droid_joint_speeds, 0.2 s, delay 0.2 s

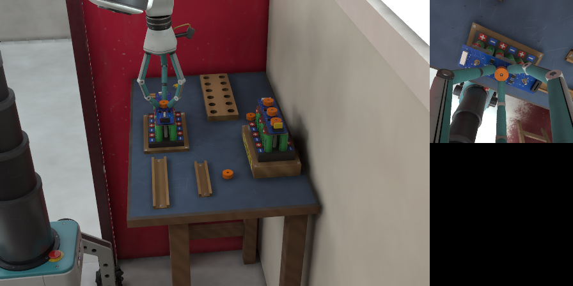R joints 85 30 -113 121 72 -71 -167, 435 -31 98, 0 0 -100, -14 -99 0, 22, tips 0 -17 200, 15 9 200, -15 9 200. Torso joints 454. Camera 410 -1320 804, 10 83 -55, 99 -12 -1

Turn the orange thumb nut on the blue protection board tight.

[-0.18, 0.05, 0.20, -0.01, -0.07, -0.16, 1.83, 0.97, 0.000, 0.031, -0.012, -0.042, -0.019, -0.017, 0.036, -0.027, -0.015, 0.000]
